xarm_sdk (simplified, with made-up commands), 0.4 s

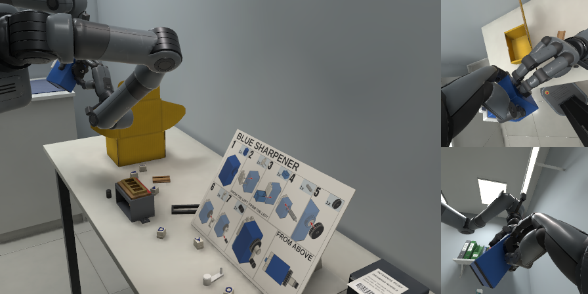R 434 39 362, 5 100 9, 28 -10 95, 37, tips 17 19 123, 26 72 125, 6 73 125, -14 42 57. L 428 83 355, -62 11 -78, -78 0 63, 51, tips 18 -15 124, 27 -82 125, 6 -82 125, -16 -82 121. Base. Camera -532 -1047 661, 81 46 -37, 50 -86 3
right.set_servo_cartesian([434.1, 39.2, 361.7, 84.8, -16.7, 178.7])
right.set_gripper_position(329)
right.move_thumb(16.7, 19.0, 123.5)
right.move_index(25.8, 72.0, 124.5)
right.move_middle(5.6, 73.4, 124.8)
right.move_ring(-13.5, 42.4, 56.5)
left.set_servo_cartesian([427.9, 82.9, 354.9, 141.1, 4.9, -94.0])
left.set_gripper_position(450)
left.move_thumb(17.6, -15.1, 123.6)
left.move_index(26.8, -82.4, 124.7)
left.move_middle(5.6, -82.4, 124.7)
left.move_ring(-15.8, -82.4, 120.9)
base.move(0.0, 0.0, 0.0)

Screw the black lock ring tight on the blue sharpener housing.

right.set_servo_cartesian([433.7, 39.4, 362.1, 84.7, -16.7, 178.8])
right.set_gripper_position(201)
right.move_thumb(20.1, 37.1, 119.9)
right.move_index(24.8, 63.9, 123.0)
right.move_middle(5.6, 62.8, 121.7)
right.move_ring(-13.3, 41.7, 56.7)
left.set_servo_cartesian([428.1, 82.8, 356.0, 141.6, 4.9, -94.1])
left.set_gripper_position(322)
left.move_thumb(23.2, -69.2, 99.6)
left.move_index(24.7, -47.9, 115.7)
left.move_middle(4.6, -61.7, 118.8)
left.move_ring(-19.8, -74.8, 119.8)
